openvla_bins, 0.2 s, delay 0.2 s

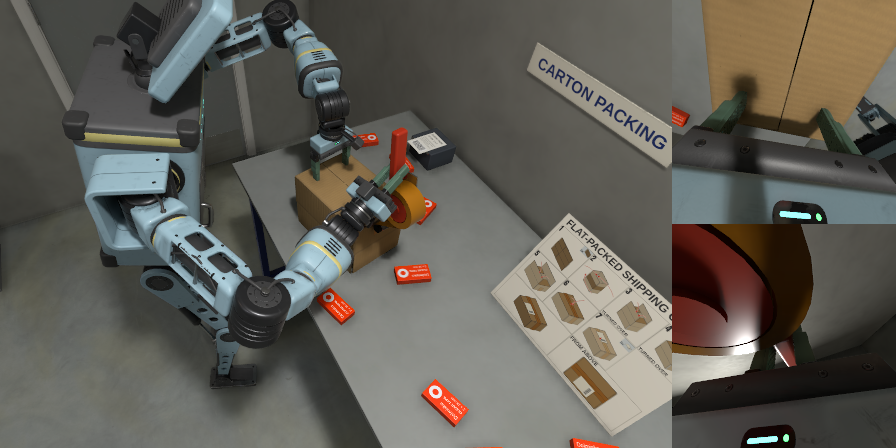R 145 -130 1031, 67 -74 5, -62 -51 60, 22. L -14 -159 1270, -2 65 76, -78 47 -42, 95. Base. Camera 1066, 2 -65 -76

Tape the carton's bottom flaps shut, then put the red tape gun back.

121 117 129 115 135 122 0 128 128 128 128 128 128 222 128 128 128
